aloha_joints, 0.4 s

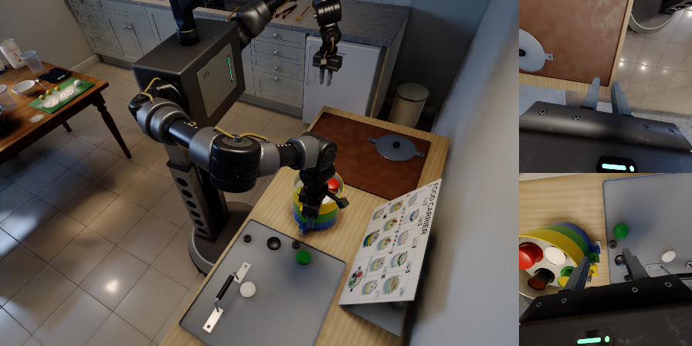R joints 102 26 -118 94 -66 9 -25, 552 -222 201, 1 0 -100, 5 -100 0, 60. L joints 129 58 -131 128 -73 11 -125, 403 395 292, 0 0 -100, -99 16 0, 22. Torso joints 880. Base. Camera 669 -748 1013, -32 58 -75, 91 42 -7
[2.249, 1.013, -2.287, 2.231, -1.271, 0.196, -2.176, 0.20, 1.775, 0.446, -2.059, 1.645, -1.158, 0.150, -0.435, 0.54, 0.880, 0.000, 0.000, 0.000]

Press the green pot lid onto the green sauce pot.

[2.246, 1.014, -2.289, 2.231, -1.270, 0.192, -2.176, 0.20, 1.627, 0.507, -2.141, 1.557, -1.033, 0.054, -0.461, 0.54, 0.882, 0.000, 0.000, -0.001]
